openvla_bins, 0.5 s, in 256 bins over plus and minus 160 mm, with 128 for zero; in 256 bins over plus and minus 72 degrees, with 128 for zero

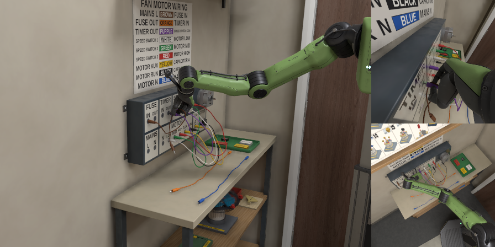R -47 -32 1592, -47 82 33, 46 -9 88, 0, tips 16 35 106, 18 56 109, 6 45 63, -10 43 56. Base. Camera 647, 2 -97 -25

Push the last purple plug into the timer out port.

128 128 128 128 128 128 2 129 133 124 129 122 124 128 128 128 128 129 128 128 128 128
